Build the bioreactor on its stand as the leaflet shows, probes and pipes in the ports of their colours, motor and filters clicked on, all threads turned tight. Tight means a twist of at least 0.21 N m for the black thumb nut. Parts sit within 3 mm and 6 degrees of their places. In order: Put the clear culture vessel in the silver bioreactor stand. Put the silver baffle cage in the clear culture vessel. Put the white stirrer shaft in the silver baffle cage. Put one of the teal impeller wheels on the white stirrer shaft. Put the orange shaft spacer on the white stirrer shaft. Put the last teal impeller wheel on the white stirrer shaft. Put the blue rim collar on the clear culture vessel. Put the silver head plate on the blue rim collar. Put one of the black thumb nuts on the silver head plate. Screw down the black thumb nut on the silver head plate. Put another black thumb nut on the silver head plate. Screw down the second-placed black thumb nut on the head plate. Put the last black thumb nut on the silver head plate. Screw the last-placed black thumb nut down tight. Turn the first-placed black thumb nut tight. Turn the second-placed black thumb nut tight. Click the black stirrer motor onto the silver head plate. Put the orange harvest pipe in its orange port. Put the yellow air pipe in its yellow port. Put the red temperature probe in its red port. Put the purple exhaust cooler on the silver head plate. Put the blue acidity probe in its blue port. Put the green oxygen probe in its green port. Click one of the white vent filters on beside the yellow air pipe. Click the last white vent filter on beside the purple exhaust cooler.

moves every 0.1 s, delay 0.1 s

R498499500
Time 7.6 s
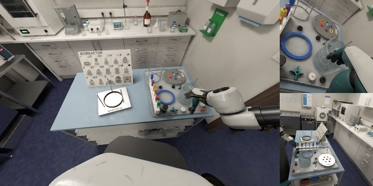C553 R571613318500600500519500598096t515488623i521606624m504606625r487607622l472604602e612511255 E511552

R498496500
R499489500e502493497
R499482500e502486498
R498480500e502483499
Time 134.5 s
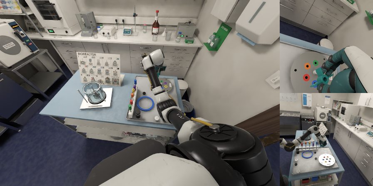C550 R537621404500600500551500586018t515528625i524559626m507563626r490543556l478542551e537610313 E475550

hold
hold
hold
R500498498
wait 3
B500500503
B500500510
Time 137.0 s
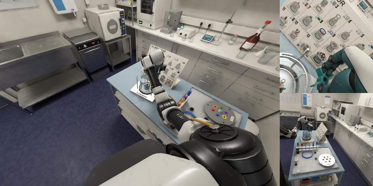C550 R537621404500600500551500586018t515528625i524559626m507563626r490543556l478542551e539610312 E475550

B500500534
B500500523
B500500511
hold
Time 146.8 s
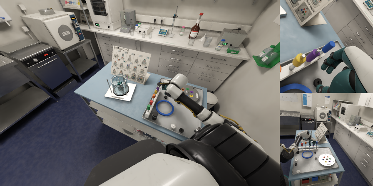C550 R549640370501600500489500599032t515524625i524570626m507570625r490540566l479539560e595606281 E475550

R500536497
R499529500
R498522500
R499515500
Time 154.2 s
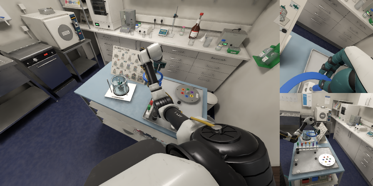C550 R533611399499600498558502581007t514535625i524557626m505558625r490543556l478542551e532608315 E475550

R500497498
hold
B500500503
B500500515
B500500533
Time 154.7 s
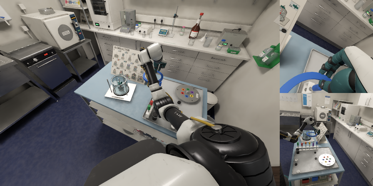C550 R533611399499600498558502581007t514535625i524557626m505558625r490543556l478542551e532608315 E475550

B500500549
B500500560
B500500564
B500500562
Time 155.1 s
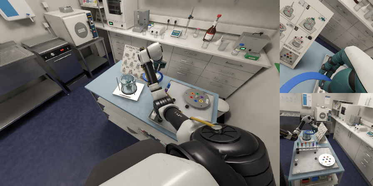C550 R533611399498600498558503581007t514535625i524557626m505558625r490543556l478542551e532608315 E475550

B500500555
B500500543
B500500526
hold
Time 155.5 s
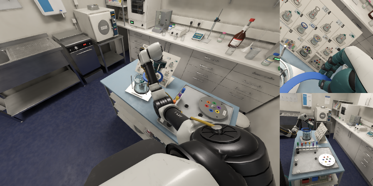C550 R534611399499600498558502581007t514535625i524557626m505558625r490543556l478542551e532608315 E475550

hold
Rt504523491i497485494m500491496
hold
hold
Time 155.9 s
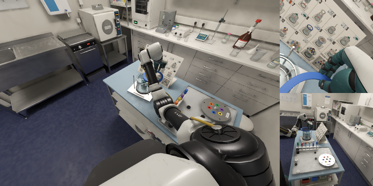C550 R534611399499600498558502581007t514535625i524557626m506558625r490543556l478542551e532608315 E475550

R494500508501506500500
R489502517502512500500
R483504526502517500500
R480506529503519500500
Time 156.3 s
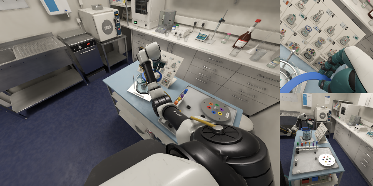C550 R532612403498600499564502576007t514535625i525556626m506558625r490543556l478542551e528605317 E475550

R481509528503518500500
R485514523503515500500
R491518514502510500500
R496522505502505500500
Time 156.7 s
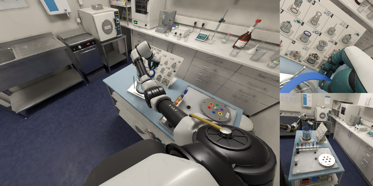C550 R525616414499600502581500559007t514535625i525556626m506558625r490543556l478542551e519594322 E475550

R499521500
R500518498
R499512498t505523491i496485493m500491496
R499510498
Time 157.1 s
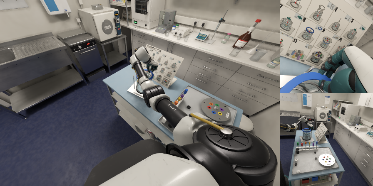C550 R524625416499600504583499555007t514535625i525556626m506558625r490543556l478542551e518594322 E475550

hold
hold
hold
hold
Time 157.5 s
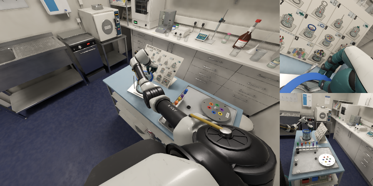C550 R524628416499600504583499555007t514535625i525556626m507558625r490543556l478542551e518595321 E475550

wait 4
Rt506524490i496486494
hold
hold
R498499499499500499500
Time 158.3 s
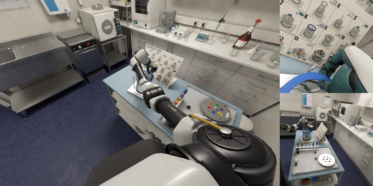C550 R524628416499600504583499555007t515535625i524556626m507558625r490543556l478542551e518595321 E475550

R497500501496500498500
R497500501496500498500
R498500500
R499501498
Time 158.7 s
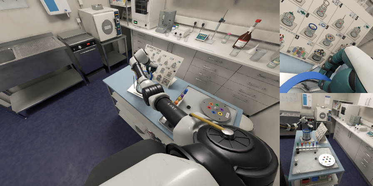C550 R523629417501600500583499555007t515535625i524556626m507558625r490543556l478542551e517591323 E475550

R500500498
R500501498
R500503498
R500504498
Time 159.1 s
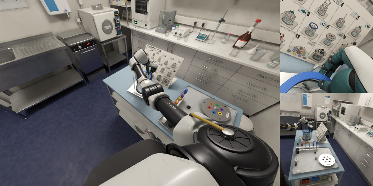C550 R523630417501600500583499555007t516535625i524556626m507558625r490543556l478542551e516591323 E475550

R500504498
R499504498
R499497498
R499496498
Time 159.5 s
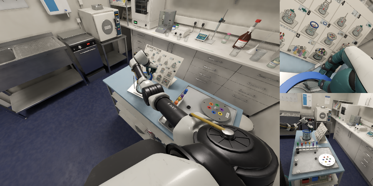C550 R523632417501600500583499555007t516535624i524557626m507558625r490543556l478542551e517591323 E475550

hold
hold
hold
hold
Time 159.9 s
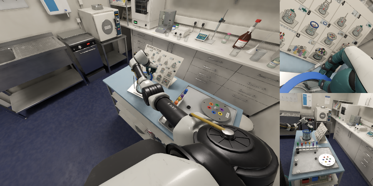C550 R523631417501600500583499555007t515535624i524557626m507558625r490543556l478542551e517591323 E475550

R499498498
R499500498t505523491
R499502498
R499503498
R499503498
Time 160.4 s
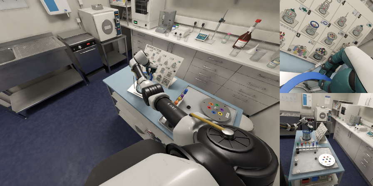C550 R523632417501600500583499555007t515536624i524557626m507559625r490543556l478542551e516592323 E475550

R499504498
R499505498
R500498499
hold
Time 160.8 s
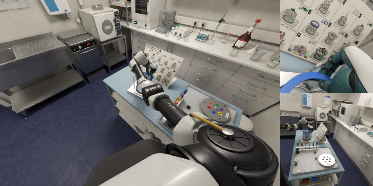C550 R523633417501600501583499555007t515536624i524557626m507559625r490543556l478542551e516591324 E475550

hold
R499499498
hold
hold
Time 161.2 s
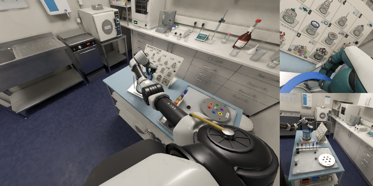C550 R523632417501600500583499555007t515536624i524557626m507559625r490543556l478542551e516591323 E475550

Rt504518494i498488496m499492497
Rt501507498i499495499m500497499
Rt500499500i500501500m500501500
Rt500497500i499503500m500503500
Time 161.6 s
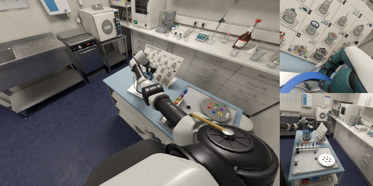C550 R523632417501600500583499555008t515535624i524558627m507559626r490543556l478542551e516591323 E475550

Rt500495500i500505500m500504500
Rt501490500i500513500m500510500r500500503l500499501
R500498498i500509499m500508500r500498506l501498505
Rt500495500i500505499m500504500r500499504l501499504
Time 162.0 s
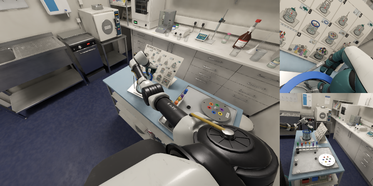C550 R523633417501600500583499555025t515527625i524567626m507567626r490543558l478541551e516591323 E475550

Rt500499500i500500499r500497504l500499503
Rr500498504l501498503
Rl501498503
hold
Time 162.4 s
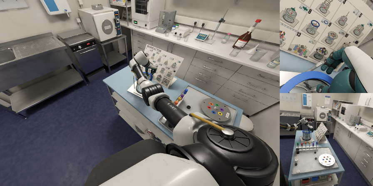C550 R523633417501600500583499555029t515525624i524569625m507569626r490540564l479538557e516592323 E475550

Rr500501502l500500501
Rl500501501
hold
Rl500501501
Rt500505500i500496500m500494500
hold
Rt500505500i500495500m500494500
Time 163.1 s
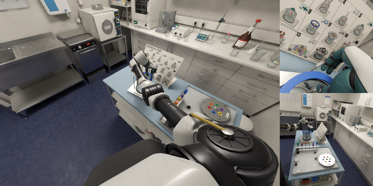C550 R523633417501600500583499555027t515526625i524568625m507568626r490541566l478539559e517592323 E475550

Rt500505500i500495500m500494500
Rt500504500i500495500m500494500
Rt500505500i500495500m500494500
Rt500503500i500495500m500500499
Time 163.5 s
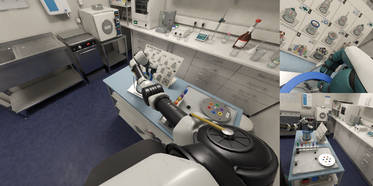C550 R523633417501600500583499555013t515532625i524561625m507560626r490541566l478539559e517592323 E475550

Rt500500499i500495500
Ri500495500
Rt500506498i499499499m499496499
Rt501515496i498496498m499493498r500500498l501500498
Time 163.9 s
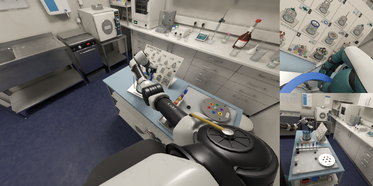C550 R523633417501600500583499555011t515532624i524556626m507560625r490541566l478539559e517592323 E475550

Rt502523493i498493496m499490496r500500497
Rt503523492i498490496m499489495r500500497l501500497
Rr500500497
Rt503520493r500500497l501500498
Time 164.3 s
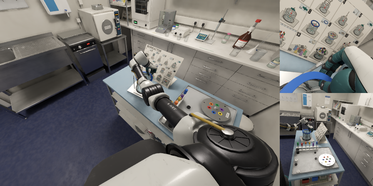C550 R523633417501600500583499555007t515536624i523556625m506559625r490541564l479539557e517592323 E475550

Rr500500497l500500498
Rr500500497l500500498
hold
R499497498500500498500r500501497l500501498
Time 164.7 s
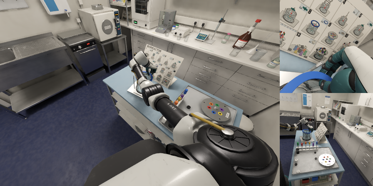C550 R523633417501600500583499555006t515536624i523557625m505558625r490540560l479539554e516592323 E475550

R499496498500500497500
R499495498501500496500
R499495498501500495500m500488494r500501498l500501499
R499495497501500495500
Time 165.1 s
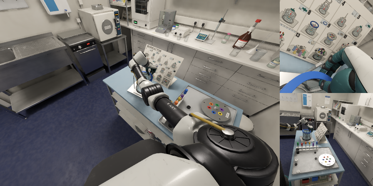C550 R523632417505600501583496555006t515536624i523557625m505558625r490541558l479540552e516591323 E475550

R499495497500500495500
R499496498500500496500r499501499l500501499
R500496498500500497500
hold
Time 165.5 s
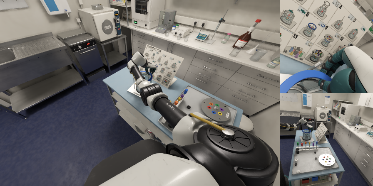C550 R523631416511599501583490555006t516536624i523557625m506557625r490542556l478541551e514591323 E475550

R500497498501500499500
Rt501519493i498489496
hold
hold
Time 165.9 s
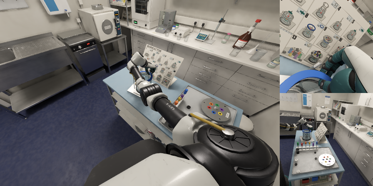C550 R523631416513599502582488555006t516536624i523557625m506557625r489543556l478542551e514591322 E475550

R501498497501500501500
R502498495
R503498495502500502500
R502498495502500502500
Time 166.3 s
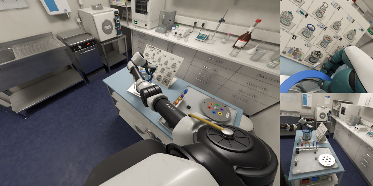C550 R524631416512599503582488555006t516536624i523557625m506557625r489543556l478542551e515593321 E475550

hold
Rt500519493
R499497499
hold
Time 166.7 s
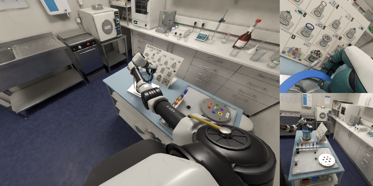C550 R524631415511599504583489555006t516536624i523557625m506557625r489543556l478542551e516596320 E475550

hold
hold
R500498499501500500500
R499498499
R499498500502500499500
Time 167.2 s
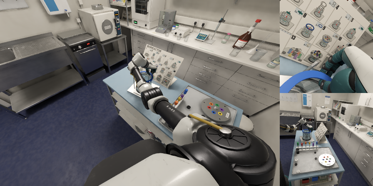C550 R524631415511599505583488555006t515536624i523556625m506558625r489543556l478542551e516595320 E475550

hold
hold
R500498498
R500500498
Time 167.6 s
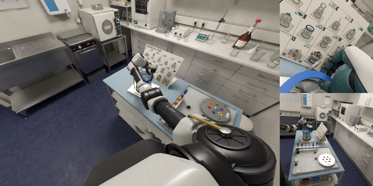C550 R524631416512599506583487555006t515536624i523556625m506558625r489543556l478542551e516596320 E475550

R500501498
R500502498
R499503498
R499503498
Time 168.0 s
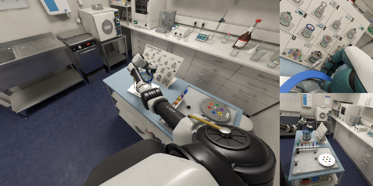C550 R524632416512599506583487555006t515536624i523556625m506558625r489543556l478542551e516596320 E475550

R499502498
R500501499
R500501499
R500497499
